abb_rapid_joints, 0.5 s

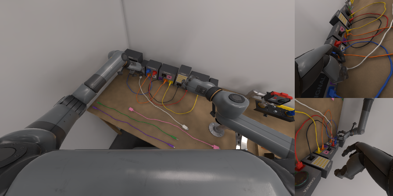R joints -32 77 -7 138 -30 -14 14, 475 -239 1029, 90 -21 -39, 24 97 3, 29, tips 25 14 124, 27 85 125, 6 35 77, -12 33 68. L joints 43 28 -34 77 71 -64 -50, 660 68 881, 15 -5 -99, -20 98 -8, 5, tips 17 -31 108, 25 -61 109, 6 -44 75, -13 -40 67. Torso joints 687. Base. Head 0 58. Camera 120 -1 1427, 53 0 -85, 0 -100 0
T_ROB_R: MoveAbsJ [-31.7,76.5,-6.6,138.4,-29.7,-14.3,14.4], vmax, fine, tool0;
T_ROB_R: g_MoveTo 29.0;
T_ROB_R: Set_thumb [24.9,14.2,123.8];
T_ROB_R: Set_index [27.0,84.5,125.1];
T_ROB_R: Set_middle [5.6,34.9,76.7];
T_ROB_R: Set_ring [-12.4,32.9,68.0];
T_ROB_L: MoveAbsJ [42.9,28.0,-33.9,76.7,71.0,-64.1,-50.3], vmax, fine, tool0;
T_ROB_L: g_MoveTo 4.7;
T_ROB_L: Set_thumb [17.4,-31.2,107.7];
T_ROB_L: Set_index [25.2,-61.0,109.0];
T_ROB_L: Set_middle [5.6,-43.9,75.0];
T_ROB_L: Set_ring [-13.1,-40.1,66.9];
Set_torso [686.9];
Set_base [0.0,0.0,0.0];
Set_head [-0.1,58.1];

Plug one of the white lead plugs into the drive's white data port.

T_ROB_R: MoveAbsJ [-52.4,70.0,15.7,137.4,-28.3,1.5,11.9], vmax, fine, tool0;
T_ROB_R: g_MoveTo 28.8;
T_ROB_R: Set_thumb [24.9,14.6,123.9];
T_ROB_R: Set_index [26.9,84.7,125.1];
T_ROB_R: Set_middle [5.6,35.1,76.8];
T_ROB_R: Set_ring [-12.6,33.3,67.5];
T_ROB_L: MoveAbsJ [43.7,24.5,-35.1,68.4,72.1,-61.0,-57.3], vmax, fine, tool0;
T_ROB_L: g_MoveTo 4.6;
T_ROB_L: Set_thumb [17.2,-30.6,107.6];
T_ROB_L: Set_index [25.2,-61.8,109.0];
T_ROB_L: Set_middle [5.6,-43.9,74.7];
T_ROB_L: Set_ring [-13.1,-40.1,66.6];
